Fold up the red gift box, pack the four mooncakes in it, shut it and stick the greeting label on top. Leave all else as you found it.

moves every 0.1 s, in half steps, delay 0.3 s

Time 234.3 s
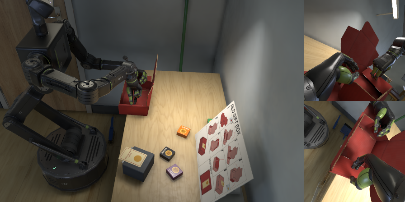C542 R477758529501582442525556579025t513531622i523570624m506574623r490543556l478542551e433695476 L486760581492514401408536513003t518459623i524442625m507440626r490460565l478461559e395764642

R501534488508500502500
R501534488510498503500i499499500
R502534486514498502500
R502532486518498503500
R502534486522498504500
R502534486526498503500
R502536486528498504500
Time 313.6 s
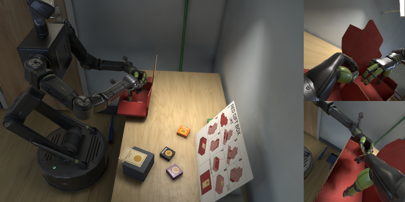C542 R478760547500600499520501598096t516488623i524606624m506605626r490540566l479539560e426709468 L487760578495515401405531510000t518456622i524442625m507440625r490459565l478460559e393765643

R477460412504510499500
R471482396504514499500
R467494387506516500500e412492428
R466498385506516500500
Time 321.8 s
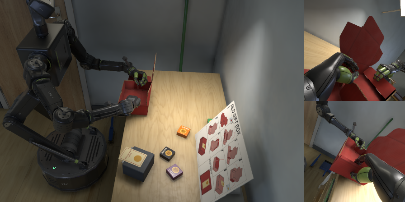C542 R477762522505597522518477596030t517546623i521590626m505592629r490538559l479538555e409712451 L487760577495515401405530509002t518458623i524442625m507440625r490459565l478460559e393765642

R500500515462500502500t498494501
R500500508466500501500t500499500m500498500
R499498504475500501500t501503498
R499498502485500500500m500498499
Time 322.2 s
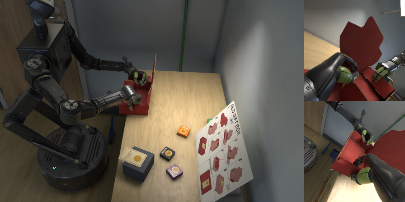C542 R477762523502600494517505598036t515539624i521589626m504591629r490537558l479538555e417704456 L487760578496515401405530509003t518459623i524442625m507440625r490459565l478460559e393765642

Rt502507497
Rt503511496
hold
hold
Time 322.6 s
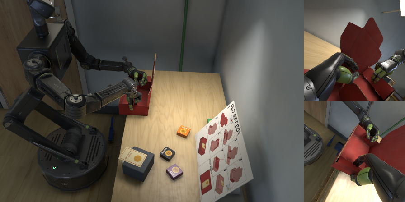C542 R477762524502598479517521596036t515538623i521589626m504590628r490537559l479538555e422700460 L487760578496515401405530509003t518459623i524442625m507440625r490459565l478460559e393765642

R499498504498500499500t500502501
R498498506490502499500t500503501e510486509
R498500508482502499500t501505500
R500500508475502499500t501507499
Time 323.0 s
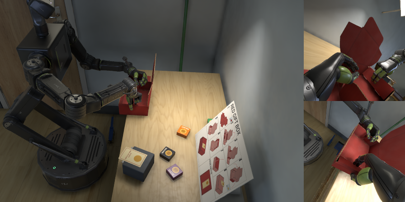C542 R477762523502598478517521596034t516541623i521589626m504591628r490537559l479538555e422700460 L487760577496515401405530509003t518459623i524442625m507440625r490459565l478460559e393765642

R500502508471502498500t502509497
R500502508469502498500t501505498
R498502508469502498500
R500500508476502497500
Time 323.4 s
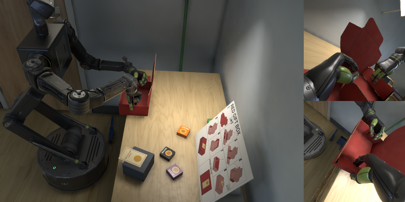C542 R477762523502593464519535592034t515540625i521589626m504590628r490537559l479538555e425697463 L487760577496515401405530509003t518459623i524442625m507440625r490459565l478460559e393765642

R500500506482502497500
hold
hold
hold
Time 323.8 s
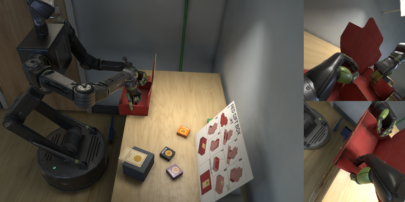C542 R477762523503584445522553582035t515539624i521589626m505590628r490537559l479538555e431693471 L487760577496515401405530509003t517459623i524442625m507440625r490459565l478460559e393765642

Rt500497500i503498500m502502498r500503508l500501505
R499500504
Ri502497500
Rt500504498i500500499m500498499r500501501
Rt502517494i499494500m500491499r500500498l500501498
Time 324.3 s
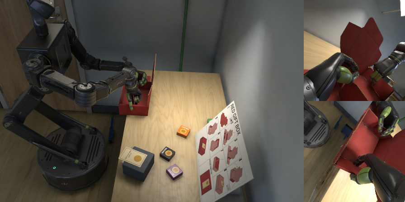C542 R478762523503583445522553582037t515538624i523588626m506590627r490539563l479538558e431693472 L487760577496515401405530509003t518459623i524442625m507440625r490459565l478460559e393765642

Rt503527488i499488500m500485498r500500497l501500497
Rt504529486i499486500m500485498r500500497l501500497
Rt504528487i499488499m500488498r500500497l501501497
Ri500490498m499490498r500500497l501501498
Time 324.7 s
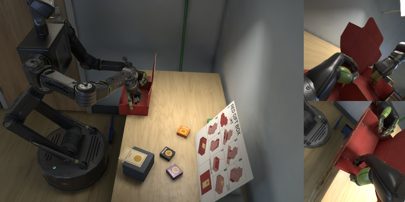C542 R477762523503583445522553582031t515540623i523585625m506587625r490540565l478539559e431693472 L487760578496515401405530509003t517459623i524442625m507440625r490459565l478460559e393765642

R499498510t503522490i500490498r500500497l500500498
Rt502523489m499490498r500500497l500500498
Rt503525488l500500498
Rm500491498r500501497l500501498
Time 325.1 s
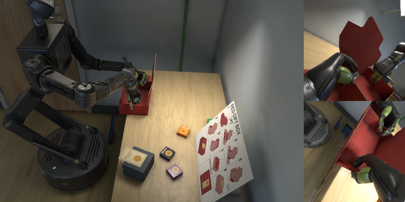C542 R477762522503583445522554582013t516548621i523575625m506578624r490540561l479540555e431693471 L486760577496515401405530509003t518459623i524442625m507440625r490459565l478460559e393765642

Rl500501498
R499502510498500501500
Rr500501499l500501499
Rl500501499
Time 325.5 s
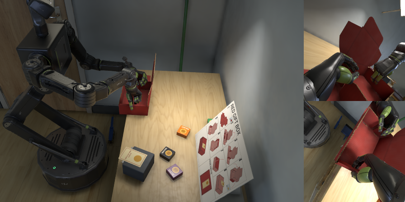C542 R477762522503583445522553582012t516549622i523574625m506577624r490540558l478540553e431693471 L486760577496515401405530509003t517459623i524442625m507440625r490459565l478460559e393765642

Rr500501499
Rr499501499
Rt503524487r499502499
R499502510502500501500i499492499
R499502510504500501500r500501500
R501502511506498500500
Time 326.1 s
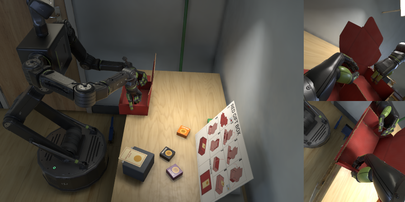C542 R477762522503583445522553582012t516549622i523574625m506577624r490542556l478542551e431693471 L486760577496515401405530509003t517459623i524442625m507440625r490459565l478460559e393765642

R501502511510498501500
R500500506510498501500t503525489i499490498m500488497
R500500506508500500500t503526488m500489497
Re500498500
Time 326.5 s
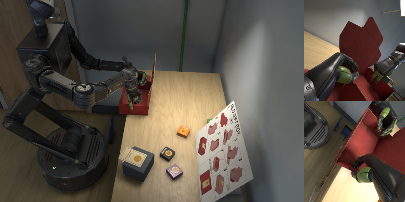C542 R477762523503585448521550584010t515550622i523574625m506576624r490543556l478542551e430694470 L486761577496515401405530509004t518460623i524442625m507440625r490459565l478460559e393765642

Rt504526487
R500504508
hold
hold
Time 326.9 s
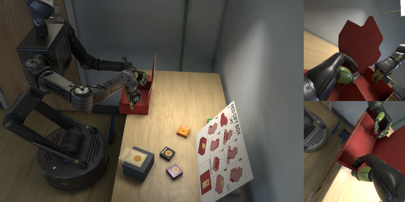C542 R477762523503589454521545587008t515550623i523573625m507575624r490543556l478542551e428695468 L486761577496515401405530509004t518460623i524442625m507440625r490459565l478460559e393765642

R500504508506498502500
R502502509513496504500
R503500503517498505500
R505500504520498503500i499490497
R507500506522496502500
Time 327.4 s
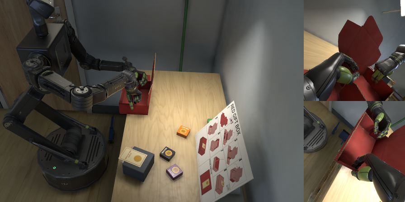C542 R477762523504590456520542588008t515551623i523573625m507575624r490543556l478542551e428695467 L486761577496515401405530509005t518461624i524442625m507439625r490459565l478460559e393765642

R507498506522496502500t503523488
R504496507520496503500i500491498
R502496509516498502500t503524487
R502496509510498501500i500492499
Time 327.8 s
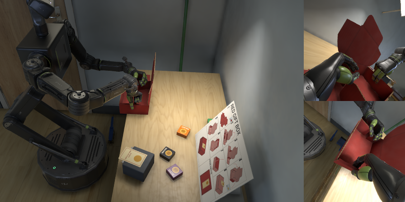C542 R478763523502595470517529594005t515552623i523572624m507574624r490543556l478542551e424698463 L486761577496515401405530509005t518461624i524442625m507439625r490459565l478460559e393765642

R502496507t503525487i499488498m499489497 L496516501
hold
hold
hold
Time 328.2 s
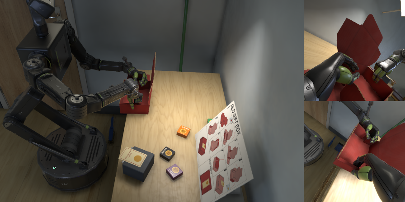C542 R478763524501598481514518597004t515553623i523572624m507573624r490543556l478542551e422701461 L486761577496515401405530508006t518462624i524442625m507439625r490459565l478460559e393765642

R500500506t504526486
R503502505499500502500
R503506505497500503500
R503510503495498503500
R503514503495498503500
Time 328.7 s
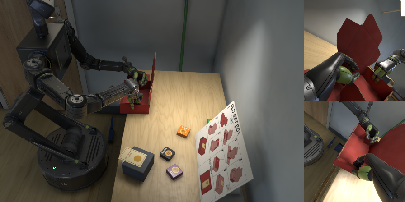C542 R479763524501598481514518597004t515553623i523571625m506573624r490543556l478542551e423701461 L486761577496515401405530508006t518461624i524442625m507439625r490459565l478460559e393765642

R504518501493498504500
R504520499
R502522499495500503500t503527485m500489497
R502522499495500503500
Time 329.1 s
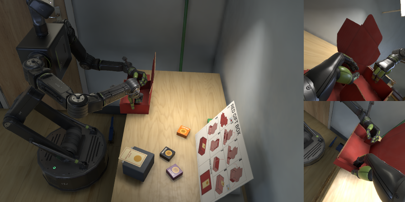C542 R479763524499598480513520597004t516552623i523571625m506572624r490543556l478542551e424701463 L486761577496515401405530509005t518461624i524442625m507439625r490459565l478460559e393765642

hold
hold
R502522499491500502500e506498508
R502522499489500501500e513494514
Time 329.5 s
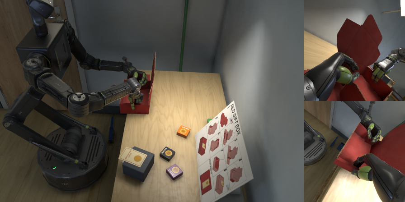C542 R479763524498597478512522597004t516552623i523570624m507571623r490543556l478542551e425701464 L486761578496515401405530509005t518460623i524442625m507439625r490459565l478460559e393765642

R502522501485502502500
R502522501482502503500
R502522501484500504500
R502522499485500502500
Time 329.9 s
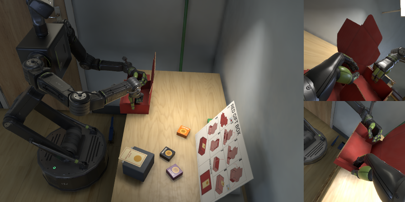C542 R479763524498597475512526596004t516551623i523570624m507571623r490543556l478542551e426699465 L486761578496515401405530509005t518460623i524442625m507439625r490459565l478460559e393765642

R502522499485500502500
R502524499
R502522499491502504500
hold
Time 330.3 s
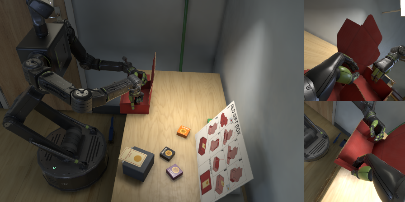C542 R479763524497594467511533594005t516550624i523569624m507571623r490543556l478542551e428698468 L486761578496515401405530509005t518460623i524442625m507439625r490459565l478460559e393765642

hold
Rt502516493i499495499m499495499
R502520499493500502500t500501500i500499500m500499500
R502516499496500501500t500498500i500502500m500502500
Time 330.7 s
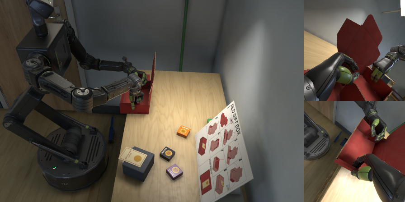C542 R479763524496594466511534593005t516550624i523569624m507571623r490543556l478542551e429698468 L486761578496515401405530509005t518460623i524442625m507439625r490459565l478460559e393765642

R501510498498502501500t500497499i500504500m500505500
Rt500486498i500511500m500512501r500499502l500499501
R499498498500500500500t500463498i500525501m500525502r500497506l501498505
R499494498504500499500t500468500i500525500m500528501r500498505l500499503
R501494498509500498500t499477500i500521498m499525499r500498508l501498505
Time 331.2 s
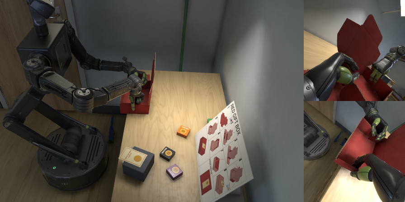C542 R480765524496594466511534593011t516547624i523572624m507573623r490543556l478542551e429698468 L486761578496515401405530509005t518461624i524442625m507439625r490459565l478460559e393765642

R500494500513500499500i500514497m499516498l501499504
R498492501515500500500t499497501m500497501
R498490499513500497500i500503500m500486502
R500490500513502497500i500494502m500483502l500500501
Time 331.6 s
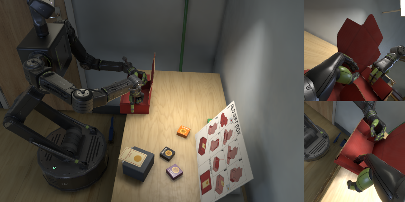C542 R480764524497595469511531594073t516513624i523600624m507603624r490541562l478540555e428699467 L486761577496515401405530509005t517461624i524442625m507439625r490459565l478460559e393765642

R500492500511502499500i500486503m500486501l500500501
R498496499506500500500i500484502m500490500
R498498499i500486501
Ri500489500m500494500
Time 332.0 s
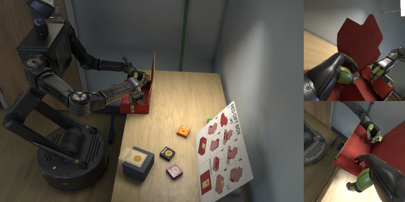C542 R480762525498598480512521597077t515510625i523607623m506598625r490540566l479539558e425701464 L486761577496515401405530509005t517461623i524442625m507439625r490459565l478460559e393765642

R500498500500500500500i500492500m500496500
Ri500493500
Ri500494500m500499500
R498500499i500494500
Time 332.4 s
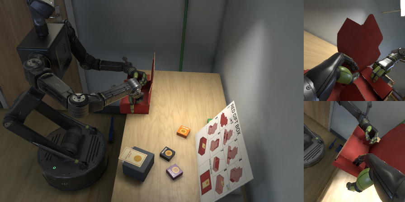C542 R479762525498598483512518598064t515510625i523589625m506591625r490540566l479539559e424701463 L486761577496515401405530509005t517461623i524442625m507439625r490459565l478460559e393765642

Ri500494500m500501500
Rt502511500i500503500m498499500r500499494l501499496
Rt502519501i500505500
Rt502519501i500506500r500499495l500499496
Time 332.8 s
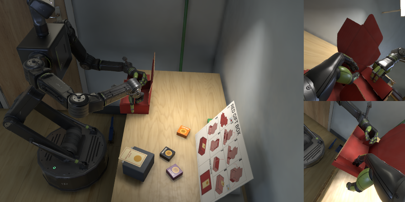C542 R480762525498598483512517598062t515510625i524586625m506589625r490540566l479539559e424701463 L486761577496515401405530509005t517461623i524442625m507439625r490459565l478460559e393765642

Rt502517500i500504500m498498500r500499497
Rt501510499i500499500m498497500r500499498
Ri500497500m498496500
Ri500496500m499495500l501500500
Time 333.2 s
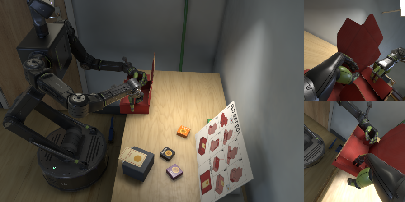C542 R479762525498598483512517598047t517528626i524591625m505589625r490539560l479538555e424701463 L486761577496515401405530509005t517461623i524442625m507439625r490459565l478460559e393765642

Rm500495500
Rm502495500
Rm503495499
Rm503496499
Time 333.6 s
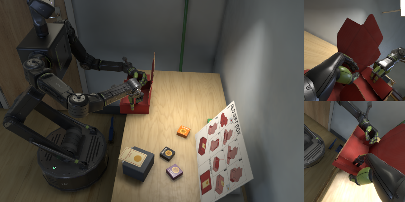C542 R479762525498598483512517598037t518536625i524588625m503588625r490538559l479538554e424701463 L486761577496515401405530509005t517461623i524442625m507439625r490459565l478460559e393765642

Rm502497499
Rm500499500
R499500502496500499500m498501500
R499500504487500496500m496503501
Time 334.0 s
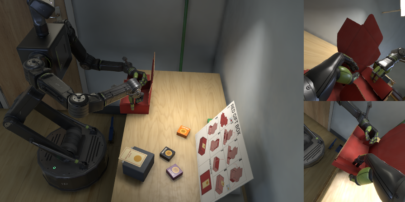C542 R480762525498598483512517598035t518536625i524587625m506586625r490538559l479538554e424701463 L486761577496515401405530509005t517461623i524442625m507439625r490459565l478460559e393765642

R500500508474502495500m495504501
R499502512469502493500m496504501
R498502514467502493500m499502501e529470537
R499502512465502492500m502499500
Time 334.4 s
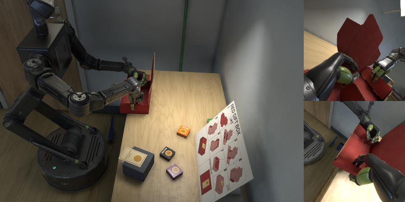C542 R480762525500597476513524596037t518536625i524587625m503589625r490538559l479538554e425700464 L486761577496515401405530509005t517461623i524442625m507439625r490459565l478460559e393765642

R501502511469502493500m503497499
R500502506476502495500
R499500504487500496500t500502499i499499500m502498499
R499498502494500498500t500506498m502497500
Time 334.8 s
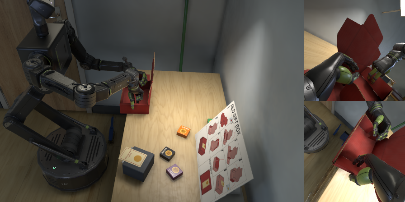C542 R480762527504588452516546587038t518536625i524587625m502591626r490538559l479538554e431694471 L486761577496515401405530509005t517461623i524442625m507439625r490459565l478460559e393765642

R499498502498500499500t499506498m502496500
Rt499506497
Rt498506497
Rt498494501i501495500m501500500r500502507l500501505
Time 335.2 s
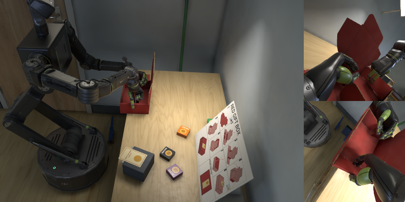C542 R480763527505583445518554582036t518537624i523587625m505588625r490538559l479538554e433693476 L486761577496515401405530509005t517461623i524442625m507439625r490459565l478460559e393765642

Rt498492501
Ri500495500
R498498499t500504499i500497500m500496500r500501501
Rr500501499l500500499
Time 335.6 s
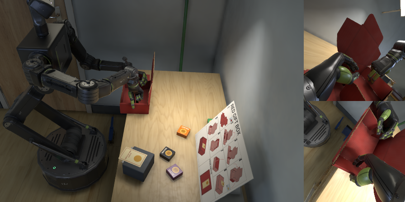C542 R480763527505583445517554583036t516535624i524585625m506587625r490538563l479538557e433693475 L486761577496515401405530509005t517461623i524442625m507439625r490459565l478460559e393765642

Rr500501498
Rt500504499i500497500m500497500r500501498l500501498
R499498498t500505499i499496500r500500498
Rt500506498m500496499r500500498l500501498
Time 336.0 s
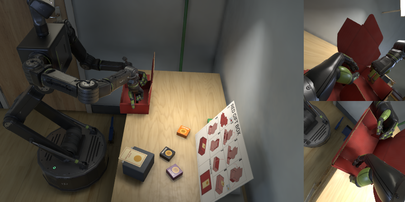C542 R480763527505583445517554582034t516534624i524583625m506585625r490540565l479539559e433693476 L486761577496515401405530509005t517460623i524442625m507439625r490459565l478460559e393765642

Rt500507498i499495500m500495499
Rt500507498i500495500m500495499r500501498
R499500498t501507498i500495500m500496500l501500499
Rt501508497i500494499m500496499
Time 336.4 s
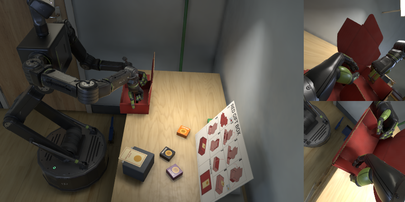C542 R480762526505583445517554583029t516538623i523581625m506582625r490541562l478540556e433693475 L486761577496515401405530509005t517461623i524442625m507439625r490459565l478460559e393765642

Rt501509497i500494499m500495499
R498498499t500509497i500494499m500495499r500500499l500500499
Rt501510497i500495499m500496500
R500498500t501511496i499495499m500496499
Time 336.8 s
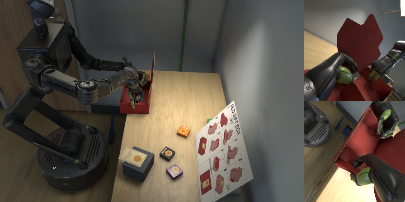C542 R480763526505583445517554583021t516541622i523576625m506578624r490541561l479540555e433693475 L486761577496515401405530509005t517461623i524442625m507439625r490459565l478460559e393765642

R500498500t501512496i499494499m500495499r499500499l500500499
R498498499t501513495m500494499
R499498498504500499500t501513495i500493499m500494499r500501499
R499498498508500500500t502514495i500492499m500493499r500501499l500501499
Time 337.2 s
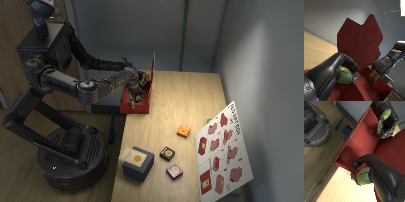C542 R480762525505583445517554583016t516544622i523573624m506576624r490541560l479540554e433693475 L486761577496515401405530509005t517460623i524442625m507439625r490459565l478460559e393765642

R499496496510498501500t502515494m499492498r500501499
R500496494512498501500t502515494i499491499m499491498r500500499
R500496494516498502500t502516493i499490498m499490498r500500499l501500499
R500496492520498503500t502516493i499488497m500489497
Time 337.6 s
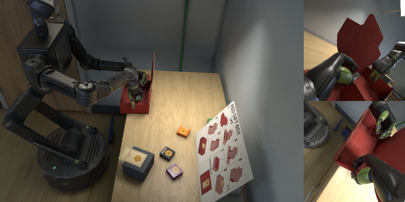C542 R480762525505586450517549586012t516546622i524572625m506574624r490542559l478541553e431694472 L486761577496515401405530509005t517460623i524442625m507439625r490459565l478460559e393765642

R499498489522500504500t502517492i499487497m500488497r500501499
R499496489524500503500t502517492i499486497m500487496
R499498487524498505500t502517492i498485496m499486496r500501499l500501499
R499498487522498504500t502517491i498484495m499486495
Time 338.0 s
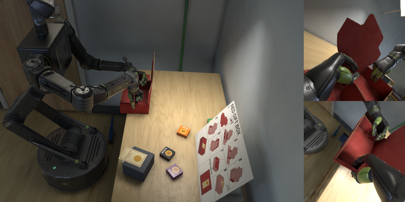C542 R480762524504593463514536592008t516550621i524572625m506573624r490542558l479541552e427696466 L486761577496515401405530509005t517461623i524442625m507440625r490459565l478460559e393765642

R499498487518500503500t501516492i498483495m499485495r500500499
R499498489512500503500m500484494e491502489
R498498491506500502500t502514493
hold
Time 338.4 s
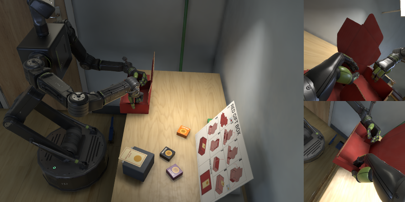C542 R480762523503598478512521597005t516552620i523572625m506573625r490543557l478542551e424700462 L486761577496515401405530509005t517461623i524442625m507440625r490459565l478460559e393765642

R499498496
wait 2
R499504496501500504500
R499510498502500507500t501513493i498483495
R498512499
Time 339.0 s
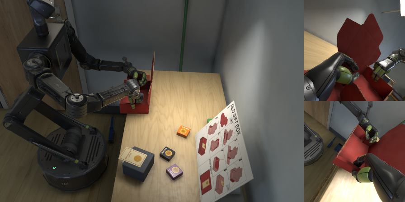C542 R480762523502598483512517598005t516552620i523572625m506573625r490543556l478542551e423700461 L486761577496515401405530509005t517461623i524442625m507440625r490459565l478460559e392765642

R498512499495500503500
R498516499491500504500
R499518498487500503500t502516492i499486496m499488496
R499520498487500503500
